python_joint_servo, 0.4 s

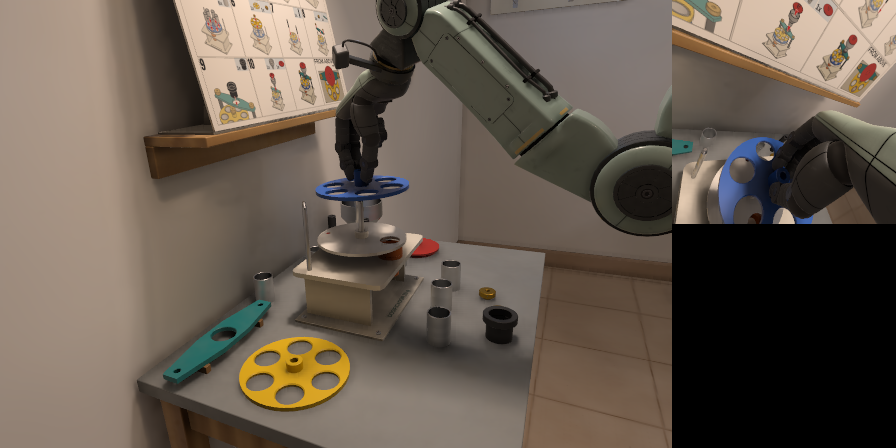R joints 23 21 113 -20 -102 24, 577 -272 244, -1 0 -100, 54 -84 -1, 14, tips 20 39 148, 31 73 150, 9 73 149, -14 52 67. Torso joints 657. Camera 500 439 397, 17 -93 -32, -99 -15 -6
arm.servo_j([0.406, 0.364, 1.975, -0.352, -1.775, 0.423])
arm.gripper.move(0.014)
arm.move_thumb(0.020, 0.039, 0.148)
arm.move_index(0.031, 0.073, 0.150)
arm.move_middle(0.009, 0.073, 0.149)
arm.move_ring(-0.014, 0.052, 0.067)
torso.move(0.657)

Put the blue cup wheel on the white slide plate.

arm.servo_j([0.415, 0.361, 1.947, -0.346, -1.734, 0.428])
arm.gripper.move(0.000)
arm.move_thumb(0.022, 0.054, 0.143)
arm.move_index(0.029, 0.064, 0.147)
arm.move_middle(0.008, 0.066, 0.146)
